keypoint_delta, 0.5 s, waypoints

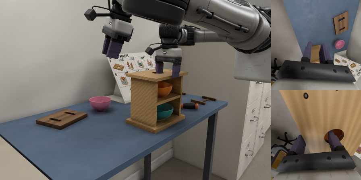R 134 146 887, -1 100 0, -73 0 68, 69. L -78 49 694, -29 96 6, -49 -20 85, 26. Base. Camera 368, 0 24 97, 100 -1 0

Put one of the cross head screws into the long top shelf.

R480463537463500523533500479 L499500500502500500502500500 B500500500
